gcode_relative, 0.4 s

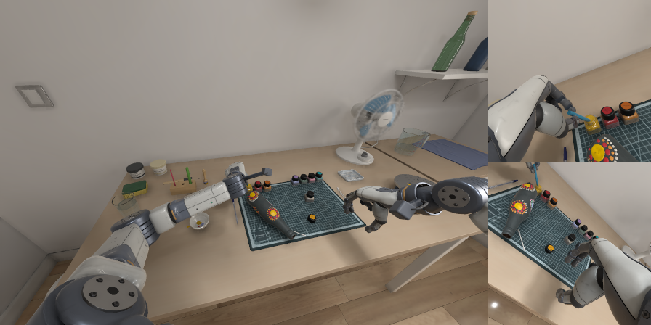R 542 -66 150, 1 1 -100, 64 77 2, 50, tips 15 14 124, 24 79 125, 6 79 125, -10 40 66, -21 39 60. L 558 333 105, 49 6 -87, -59 -71 -38, 0, tips 15 -33 124, 16 -53 125, 7 -44 70, -10 -40 62, -21 -40 56. Camera 114 48 542, 70 45 -56, 54 -84 0

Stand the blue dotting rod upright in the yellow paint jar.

T2 G91 G1 X0.7 Y0.6 Z0.9 A0.2 B0.7 C0.0 S0.0
